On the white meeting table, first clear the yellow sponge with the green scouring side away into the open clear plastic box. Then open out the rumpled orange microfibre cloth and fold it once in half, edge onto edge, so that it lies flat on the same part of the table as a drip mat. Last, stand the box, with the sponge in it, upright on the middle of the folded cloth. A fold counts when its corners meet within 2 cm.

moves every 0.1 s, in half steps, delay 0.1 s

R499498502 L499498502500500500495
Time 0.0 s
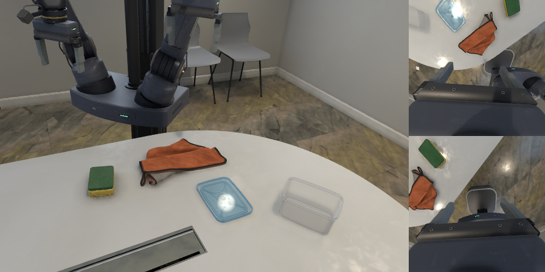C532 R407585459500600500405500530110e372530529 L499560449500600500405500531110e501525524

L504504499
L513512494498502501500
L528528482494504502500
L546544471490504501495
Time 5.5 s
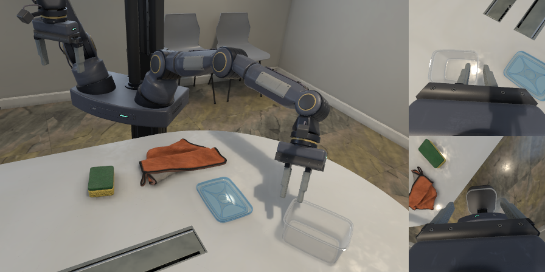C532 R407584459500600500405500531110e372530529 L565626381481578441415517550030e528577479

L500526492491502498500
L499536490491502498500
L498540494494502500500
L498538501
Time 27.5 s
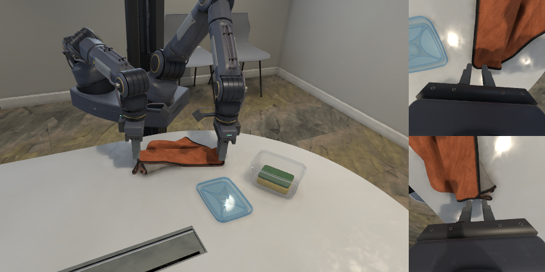C532 R462643435500600501509501400024e413580496 L527646443499600501483499599023e516539504

R497532503 L499518502
R499524502500500500490 L499514502498500499476
R499514502500500500490
R499508502498500501490 L501504502500500500500
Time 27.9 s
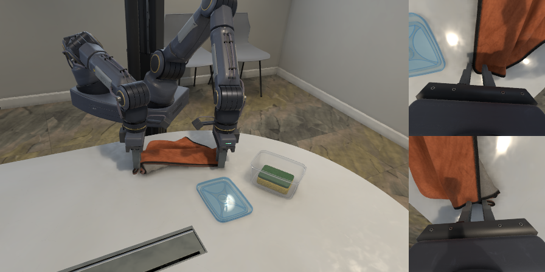C532 R462649435500600501509501400023e412582495 L527649443500600499483501599023e516540502

R498508501498500501492
R498510501500500500493
R498508501500500500493
R498508501498500501493
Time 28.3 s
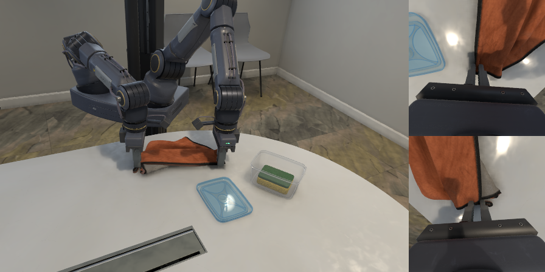C532 R462649435501600501509501400014e412582495 L527650443500600500483500599003e517541502

R498506501 L499502502
R498504501 L499498502
R498492501 L499488502
R498476501498500501500 L499472502
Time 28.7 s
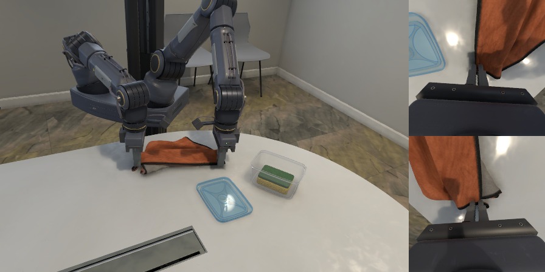C532 R462649435501600500509500400007e412581495 L527649443500600500483500599003e516540503

R498450499494500500500 L498446501498500499500
R495426495489498497500 L495424497496500499500
R490412486484496494495 L492410492493498498500
R487406476478494494500 L488404487491496496500
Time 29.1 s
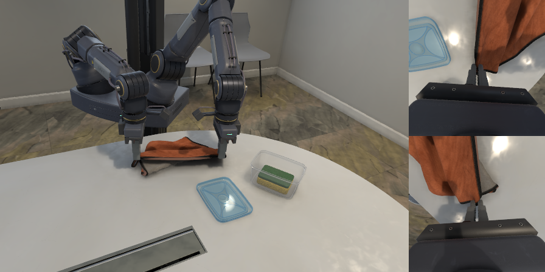C532 R462638434502600495510495401004e409572497 L526637442500600498483502599003e513535509

R485400469474494495500 L485400483487496497500
R485400467469492494500e467446517 L485402481487496497500
R484396465467492492500 L484398479484496496500
R482398465469492494500 L482398480484494496500
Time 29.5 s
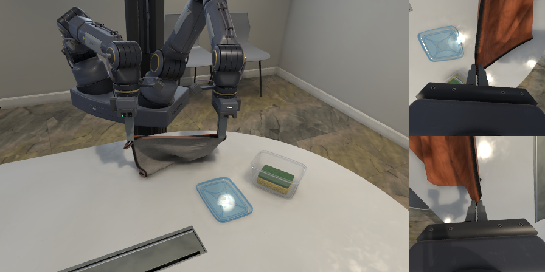C532 R459617427507596475514474404003e402560501 L523616438503599489481511597003e507529518

R482398465469494494500 L482398480485494498500
R484396463467494494500 L484398479484496496500
R484398465467492494500 L485400481484496496500
R484398465468492496500 L485400481484496496500
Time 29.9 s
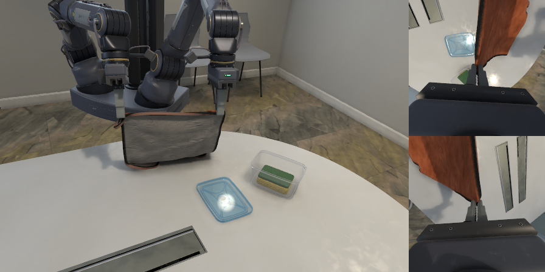C532 R456595418513588454517452414003e397551506 L520594433506597478478523595003e504527524

R483400467470494496500 L485402481487496497500
R484410471472496497500 L487412483487496497500
R488434478479498498500 L491434488489496499500
R492456488485498498500 L494456493493498498500
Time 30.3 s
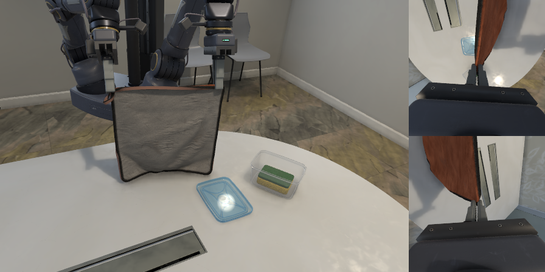C532 R453575411518576438520435426003e395547509 L517575429508595469475533591003e503526525

R495478495 L498480499
hold
hold
hold
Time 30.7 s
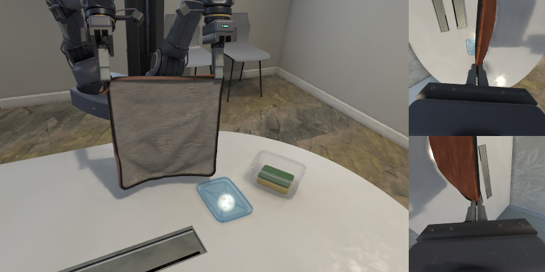C532 R452571410519573435520432429003e395547509 L516571428509594467475534591003e503526525

hold
hold
hold
hold
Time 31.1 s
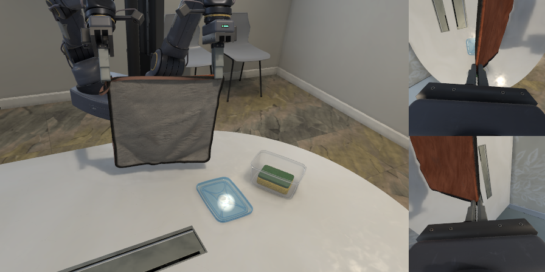C532 R452571410519573435520432429003e395547509 L516571428509594467475534591003e503526525

hold
R497516503502500501500 L499514502
R497532505507500504500 L500532506
R494552516516500506500 L496550518
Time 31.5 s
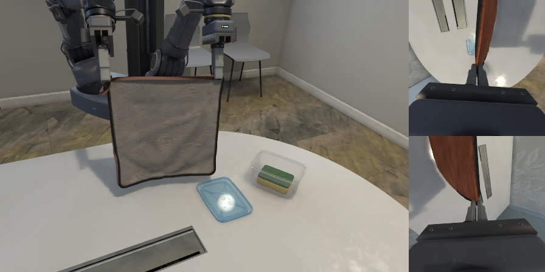C532 R452573410518574436520433428003e395548508 L516573428509594467475534591003e503526526

R490556532524502506500 L492556533500498500500
R483546552527502507500 L486546554502498501500
R479530568529500509500 L482530569504500501500
R474522580529500509500 L478522579504500501500
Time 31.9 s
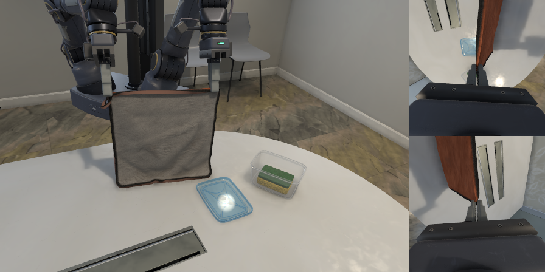C532 R450584418514585449523448418003e393547509 L514584436509594468474533591003e500524535

R475524582529500509500 L478524581504500501500
R475534582527500507500e466482511 L478536581507500502500e470494556
R476546581522500506500e458480513 L476548581509500504500
R475562577514500505500 L477562577512500505500
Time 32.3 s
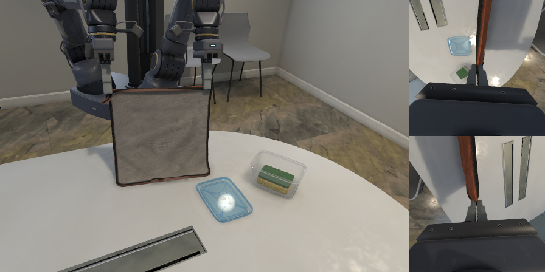C532 R445591434510594467525466409003e386542512 L510591452507596472474529592003e494523547

R478570572507500502500 L480570572512500505500
R480578570504500501500 L482580569512500505500
R481580565 L483580567512500505500
R480580563502500501500 L484578562512500505500
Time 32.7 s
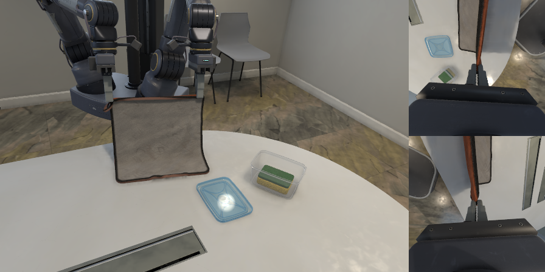C532 R441606449508596472526470408003e378537517 L505606467504598480473520594003e492523552

R480580563 L482578563512500505500
R481580565 L482578565512500505500
R480580563 L482576563512500505500
R480580563502500501500 L482578563514500506500
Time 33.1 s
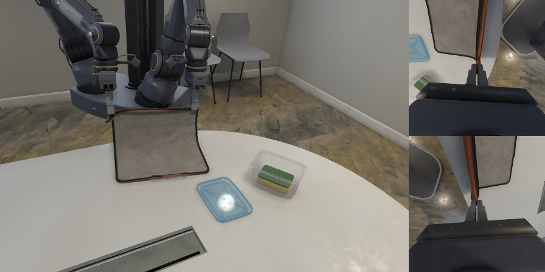C532 R438623462508596472526471408003e375535521 L502623480499599488473511596003e492523552

R482580563504500501500 L482578563516500506500
R484568556506500500500 L486566556521502502500
R485558550509500502500 L488554547525502501500
R486548541509500504500 L490544538525500501500
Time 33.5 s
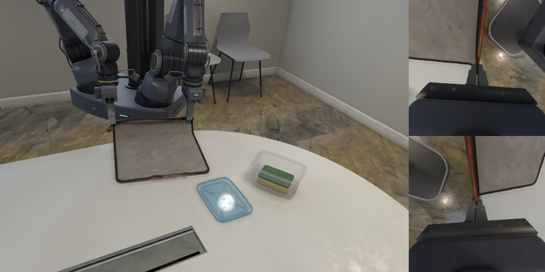C532 R434639474507597476526474407003e376535520 L498639492496600502473497596003e496523541

R490536532509500504500 L492534531523500500500
R495520520 L495518520515500500500
R498504507504500501500 L498500507
R500478494 L502476493493500496500
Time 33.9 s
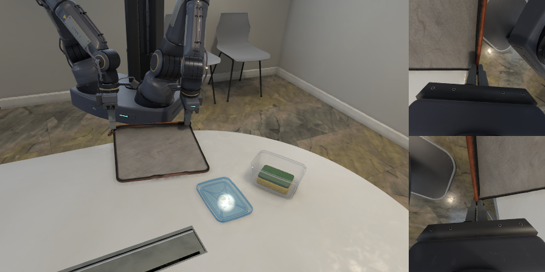C532 R433645479506598481526480406003e377536518 L497646497495599515473484595003e500524534

R504456482502500501500 L505456480481500493500
R507440471505500503500 L509440471473500493500
R510432460507500502500 L512432459471500491500e454498581
R514436446507500502500 L516434446475500492500e468500550
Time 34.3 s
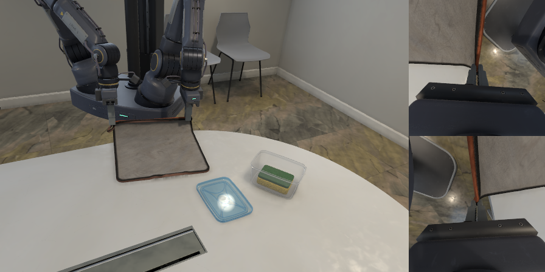C532 R434635474505599484527483405003e375537518 L498636492499600501473499596003e492522549

R517442433505500503500 L519440435479500493500
R522454421505500503500 L524452421
R524466415506500500500 L526466414
R525484410504500501500 L527482410502500501500
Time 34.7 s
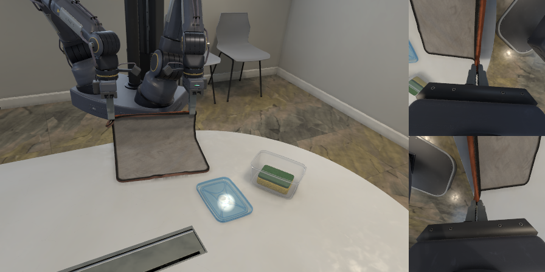C532 R438624459503599489527488404003e380543511 L503624477503599489473511596003e494522546

R524498413502500501500 L526498412507500502500
R522514415502500501500 L524514415507500502500
R522530419 L522528419506500500500
R519544426 L522542428506500500500
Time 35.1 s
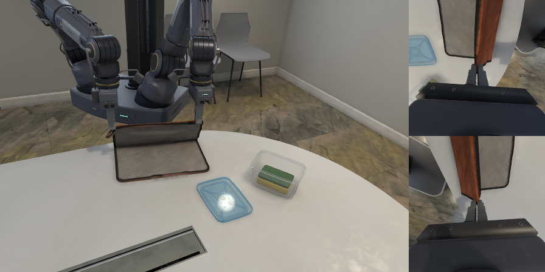C532 R444625440503600492527492404003e391557500 L508625458501600494473506596003e504526525

R516550436496502501500 L518550437507500502500
R512542453 L515542455506500500500
R507528471 L509530471504500499500
R503514487 L505514486
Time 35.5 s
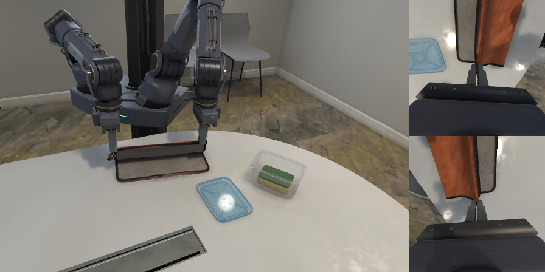C532 R447634427503600492527491404003e399569495 L511634445500600499473500596003e509532511

L501504498500500500500
R498500501
hold
hold
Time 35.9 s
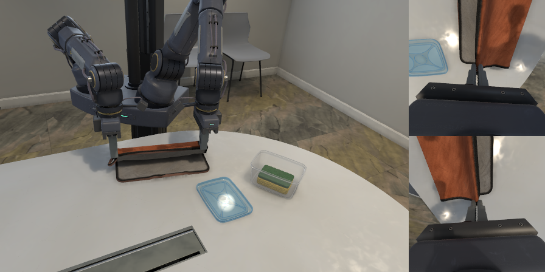C532 R448636426503600491527490404003e399570494 L512636444500600500473500596003e510533510

hold
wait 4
R502502491496500499500 L502502491
R505506480491500498500 L505508480
R509514466486500495500 L510516468
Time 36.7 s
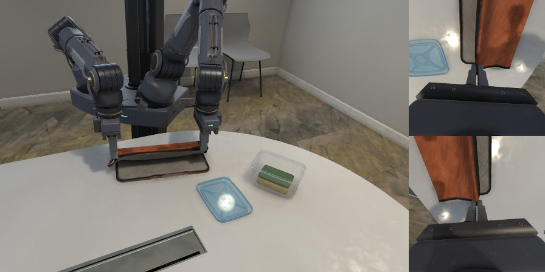C532 R448637424503599488526487404003e400572494 L512637442500600500473500596003e510534507

R510520460484500494500 L512522461
R508530467487500497500 L509532471
R504536482491500498500 L504538484
R501532496 L501534496
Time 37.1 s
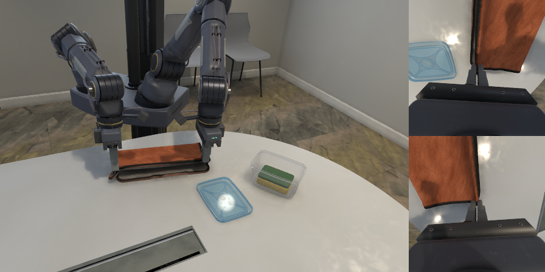C532 R450643417506598479526478406003e402576493 L514644435500600500473500596003e512539500

R498524501 L500524500
R499514502 L499512504
hold
hold
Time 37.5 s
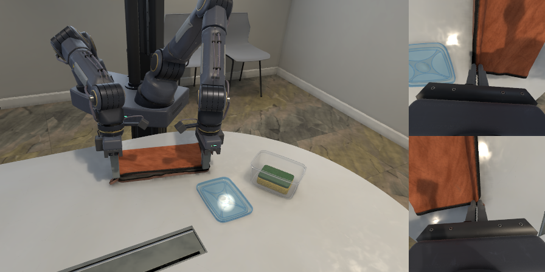C532 R450647417506597479526478406003e401577492 L514647435500600500473500596003e513541498

L501498502
R497498503500500500521 L501498502500500500521
R497496503
L499496502
R499496502
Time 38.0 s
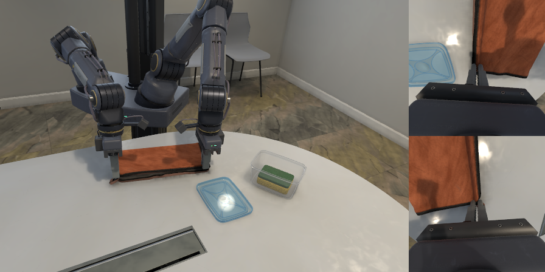C532 R450647417506598479526478406018e401577492 L515647435500600500473500596016e513541498

R501496502 L499494502
R501494502 L499494502
R501496502 L498496499
R503496489495500497500 L501500487
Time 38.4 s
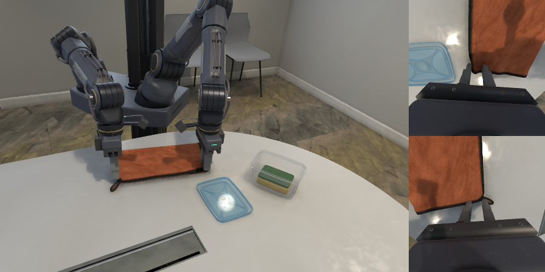C532 R450646416506598479526478406024e401577492 L515647435500600500473500596024e513541498

R508498475491500496500 L506504478
R507500473491500496500 L507506473
R505496480493502496500 L506504476
R501478489494506493500 L503486487499494498500
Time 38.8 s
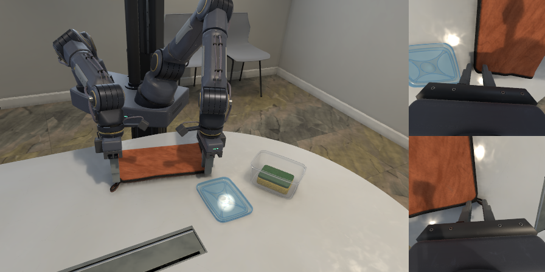C532 R452646411509596474525472407024e403580492 L516648430500600500473500596024e514544494

R499458498495514491500 L501466498499488498500
R499434502495522489500 L501436502497478497500
R497418505496530486500 L502418501496470495500
R488414508498534484500 L513416503496464495500
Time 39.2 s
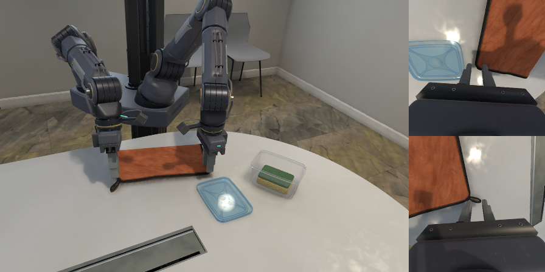C532 R452636410512594469511468406024e401572494 L516639429502600499462502592024e511539498

R475426509502534485500 L530432504497462497506
R459442511506536486500 L553454506495462495500
R447458512511536489500 L575474509495464495500
R440468514514534492500 L586490510495464495500
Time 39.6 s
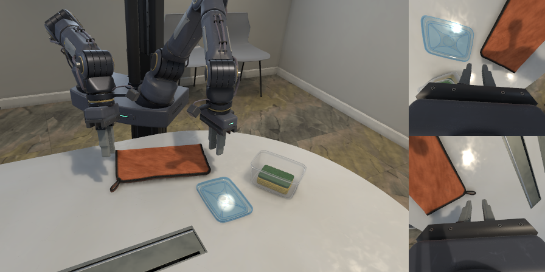C532 R446622412513594468483470406024e394563497 L525626429506600497438506578024e510536503

R438472515514534492500 L594498512495462495500
R436472515514534492500e463486502 L592502510493466498500
R436472515513534494500e466488503 L586500510493468498500
R436472515514536496500e470488504 L565498509495476497500
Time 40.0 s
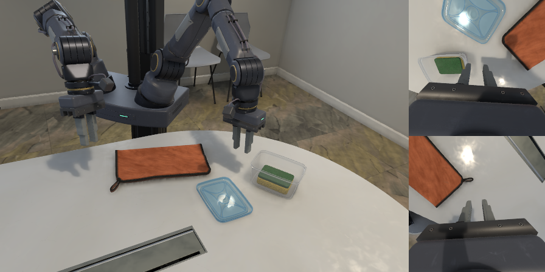C532 R433616414512596475458482411024e386559498 L545626431509599494420511559030e513539502

R438472517514536496500e476488504 L539498506497486497500
R438472515514534496500 L518498504499492498500
R442476514512532497500
R458482512508524498500
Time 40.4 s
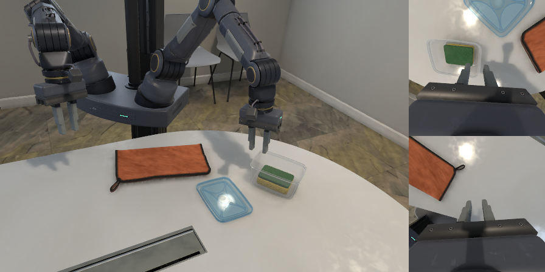C532 R420610417509598482436492424024e381556500 L552626432511599494414512550030e515539502

R474486509506514498500
R487494506504506499500
hold
R497498503 L499498502
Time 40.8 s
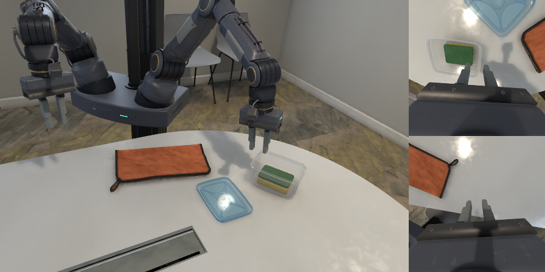C532 R415608418508598485428495430024e380556500 L552626432511599494414512550030e515539502

hold
R499498502
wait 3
L499506502
L499518502
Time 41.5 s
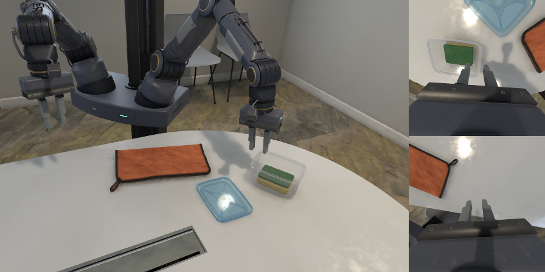C532 R415608418508598485428495430024e380556500 L552627432511599494414512550030e515540501

L499530502
L499536502
L499540502
L499538502
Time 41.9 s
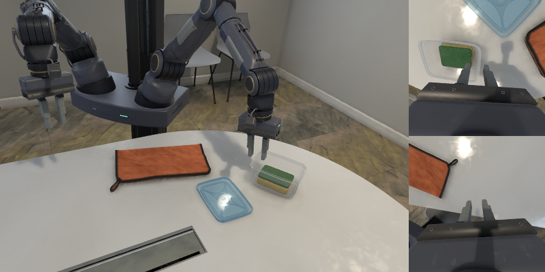C532 R415608418508598485428495430024e380556500 L552635432511599494414512550030e516542499

L499530502
L499522502498498501500
L498510501
hold
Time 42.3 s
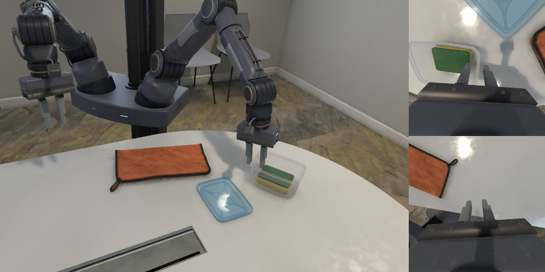C532 R415608418508598485428495430024e380556500 L552640432511599494414512549030e517543498

hold
L501498502500500500495
hold
hold
L499496502
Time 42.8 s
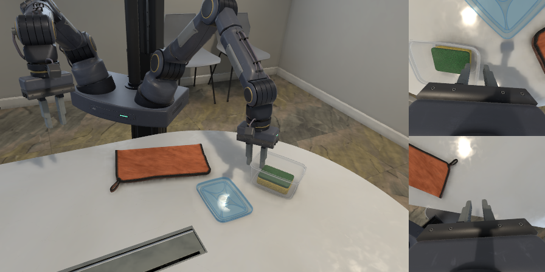C532 R415608418508598485428495430024e380556500 L553640432510599494414512549025e517543497

L499496502499500498495
hold
L499498502500500500495
hold
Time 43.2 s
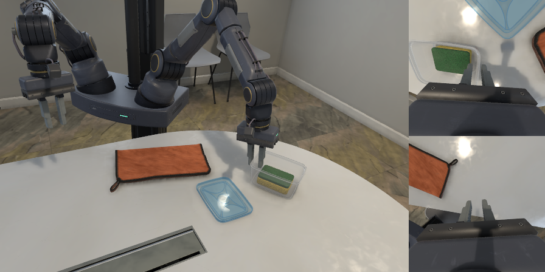C532 R415608418508598485428495430024e380556500 L553640432511599494414513549015e517543498

L499498502500500500495
hold
L499498502500500500497
hold
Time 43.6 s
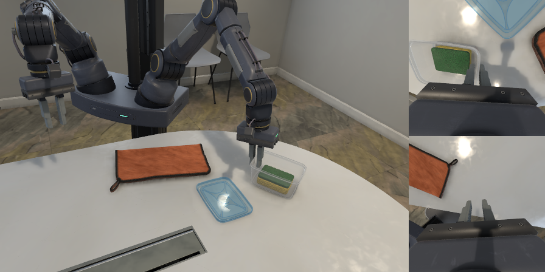C532 R415608418508598485428495430024e380556500 L553640432511599494414513549006e517543498

L499498502500500500497
hold
L499496502
L499488502500500500505
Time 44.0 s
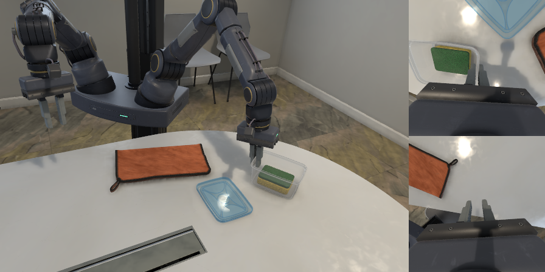C532 R415608418508598485428495430024e380556500 L553640432511599494414512549005e517543497

L498474501
L490456501
L478444502498496501500
L447452504500488500500
